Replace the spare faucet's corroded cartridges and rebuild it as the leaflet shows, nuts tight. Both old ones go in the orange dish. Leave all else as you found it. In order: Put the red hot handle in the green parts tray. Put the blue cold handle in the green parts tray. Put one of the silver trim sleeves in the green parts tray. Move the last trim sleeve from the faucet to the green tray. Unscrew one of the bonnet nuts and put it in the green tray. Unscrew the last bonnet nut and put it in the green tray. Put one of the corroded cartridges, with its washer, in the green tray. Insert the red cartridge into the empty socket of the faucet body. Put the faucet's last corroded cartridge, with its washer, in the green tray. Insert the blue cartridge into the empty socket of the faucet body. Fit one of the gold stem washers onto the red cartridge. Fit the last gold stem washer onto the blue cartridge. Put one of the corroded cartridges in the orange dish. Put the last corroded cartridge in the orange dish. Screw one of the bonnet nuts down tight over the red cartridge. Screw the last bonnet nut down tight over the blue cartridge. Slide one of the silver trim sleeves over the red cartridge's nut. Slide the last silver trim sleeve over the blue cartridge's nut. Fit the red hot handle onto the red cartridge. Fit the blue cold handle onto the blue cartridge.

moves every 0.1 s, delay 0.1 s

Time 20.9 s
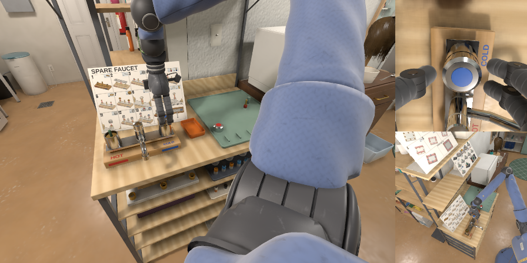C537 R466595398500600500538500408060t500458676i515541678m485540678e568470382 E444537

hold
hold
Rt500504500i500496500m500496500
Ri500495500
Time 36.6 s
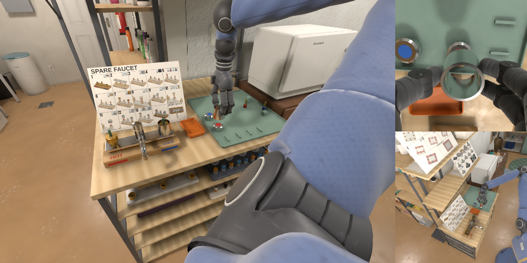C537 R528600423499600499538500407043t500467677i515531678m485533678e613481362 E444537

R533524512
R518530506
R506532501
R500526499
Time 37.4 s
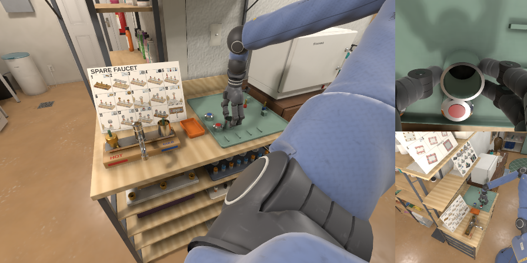C537 R540618428500600500538500407043t500467677i515531678m485533678e618488363 E444537

hold
Rt500508498i500494499m500493499
R500500499t500502500i500499500m500498500
Rt500499500i500501500m500501500
Rt500497500i500502500m500502500
Rt500496500i500503500m500504500
R500498499t500495500i500506500m500505500
R500492498t500494500i500507500m500506500
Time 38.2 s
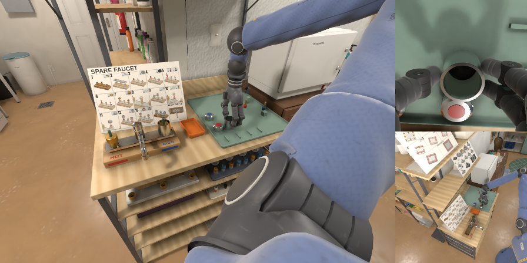C537 R540619428500600500538500407048t500464677i515534678m485535679e618488363 E444537

R500482498
R499473498
R496467497
R488466494
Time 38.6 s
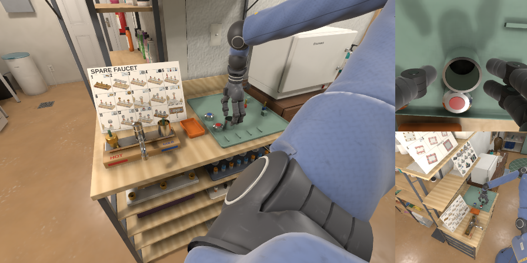C537 R539613427500600500538500407060t500458677i515540678m485541679e618485361 E444537

R475472489
R463479485
R456484482
R453486481
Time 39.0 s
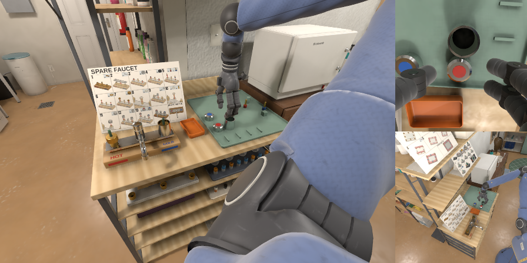C537 R529601424500600501538501407060t500458677i515541678m485541679e614481361 E444537

R453486481
R453486480
R453486480
R454486480499499501500
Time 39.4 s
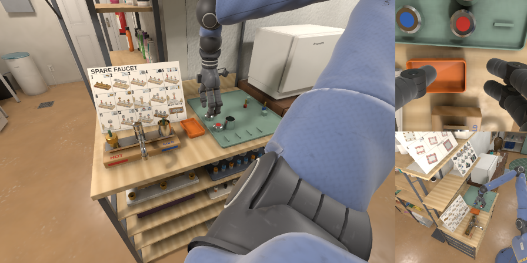C537 R509595416500600501538500407060t500458677i515541678m485541679e605480369 E444537

R454486480e469490514
R453486481
R453486481
R454487481
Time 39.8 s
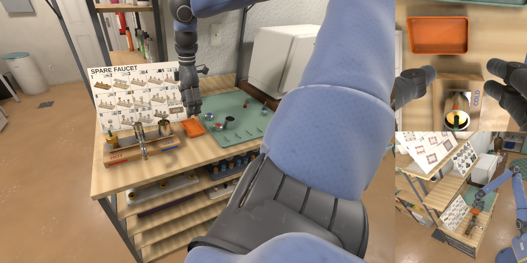C537 R492590409501600500538500408060t500458677i515541678m485541679e590474375 E444537

R455489481
R460494483
R472503488
R484509493
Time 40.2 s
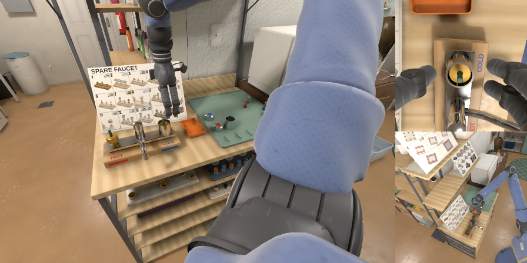C537 R470586400501600500538500408060t500458677i515541678m485541679e573467378 E444537

R495507497500499501500
hold
R500498498
hold
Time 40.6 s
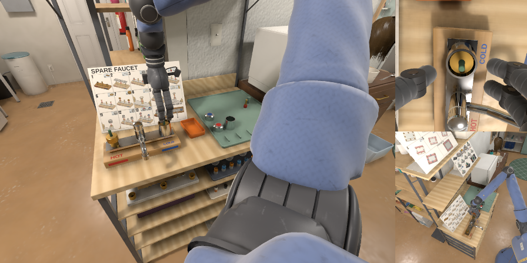C537 R466589399500600500539500408060t500458677i515541678m485541679e569467380 E444537

hold
R500507499
R501516500
R501524500
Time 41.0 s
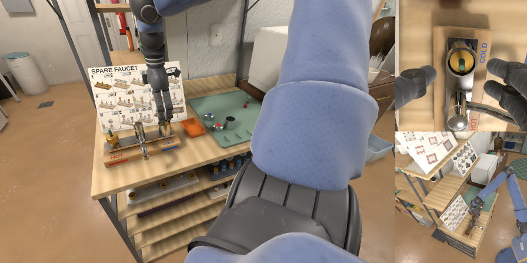C537 R466590399500600500539500408060t500458677i515541678m485541679e569468380 E444537

R500527499
R500524498
R500517498
R501509498
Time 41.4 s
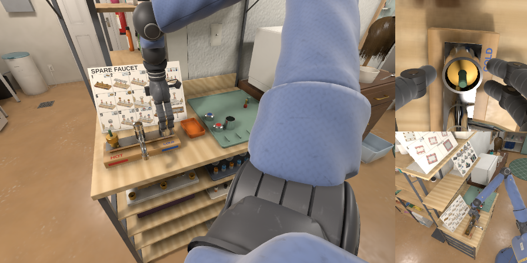C537 R466602399500600500539500408060t500458677i515541678m485541679e567472385 E444537

hold
hold
hold
Rt500504500i500496500m500495500
